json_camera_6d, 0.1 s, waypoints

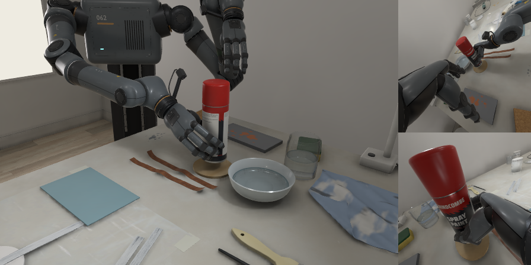R 38 20 789, 79 54 30, 8 39 -92, 57, tips 16 10 124, 27 83 125, 6 85 125, -16 81 121. L 88 -202 946, -2 92 40, -8 -40 91, 96, tips 17 13 122, 29 -106 123, 6 -107 125, -18 -107 121. Camera 413, 2 -92 -40
{"right": {"position": [0.038, 0.020, 0.789], "rotation": [0.608, -0.748, -0.268, 0.078, 0.391, -0.917], "gripper": 0.057, "thumb": [0.016, 0.010, 0.124], "index": [0.027, 0.083, 0.125], "middle": [0.006, 0.085, 0.125], "ring": [-0.016, 0.081, 0.121]}, "left": {"position": [0.088, -0.202, 0.946], "rotation": [-0.997, 0.012, -0.082, -0.080, -0.398, 0.914], "gripper": 0.096, "thumb": [0.017, 0.013, 0.122], "index": [0.029, -0.106, 0.123], "middle": [0.006, -0.107, 0.125], "ring": [-0.018, -0.107, 0.121]}}

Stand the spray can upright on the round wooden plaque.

{"right": {"position": [0.038, 0.019, 0.791], "rotation": [0.606, -0.751, -0.262, 0.085, 0.388, -0.918], "gripper": 0.043, "thumb": [0.023, 0.062, 0.106], "index": [0.024, 0.052, 0.118], "middle": [0.006, 0.067, 0.121], "ring": [-0.015, 0.073, 0.120]}, "left": {"position": [0.087, -0.202, 0.946], "rotation": [-0.997, 0.012, -0.082, -0.080, -0.397, 0.914], "gripper": 0.096, "thumb": [0.017, 0.013, 0.122], "index": [0.029, -0.106, 0.123], "middle": [0.006, -0.107, 0.125], "ring": [-0.018, -0.107, 0.121]}}
